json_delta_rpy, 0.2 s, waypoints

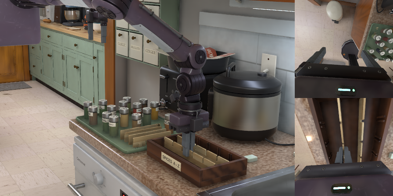R 406 -533 48, 0 0 -100, 100 -4 0, 3. L 510 241 291, 0 0 -100, 0 -100 0, 110. Base. Camera -370 -1468 527, 54 80 -25, 83 -55 1

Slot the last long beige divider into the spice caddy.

{"right": {"position": {"x": -0.1, "y": -0.3, "z": -4.6}, "grip": 0.00}, "left": {"position": {"x": -0.4, "y": 0.0, "z": 0.1}, "rotation": {"roll": -0.1, "pitch": -0.1, "yaw": 0.0}}, "base": {"forward": -0.2, "left": -0.1, "turn_left": 0.0}}
